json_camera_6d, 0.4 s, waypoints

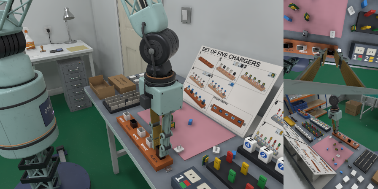R 64 174 696, 5 89 45, 47 38 -80, 32. Base. Camera 536, -5 -89 -45
{"arm": {"position": [0.064, 0.174, 0.696], "rotation": [0.880, -0.251, 0.402, 0.472, 0.379, -0.796], "gripper": 0.032}, "base": [0.000, 0.000, 0.000]}

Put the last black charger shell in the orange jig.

{"arm": {"position": [0.064, 0.179, 0.698], "rotation": [0.880, -0.252, 0.402, 0.472, 0.378, -0.796], "gripper": 0.000}, "base": [0.000, 0.000, 0.000]}
